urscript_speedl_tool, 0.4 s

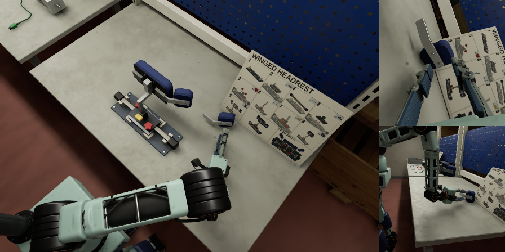R 142 905 395, 28 18 94, 20 -97 13, 42. Base. Camera 1830, 0 90 44, 100 0 0

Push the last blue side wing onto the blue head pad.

speedl(in_tool([0.084, -0.054, -0.032, 0.04, 0.21, -0.37]), a=5)
rq_move(178)
set_base([0.000, 0.000, 0.000])
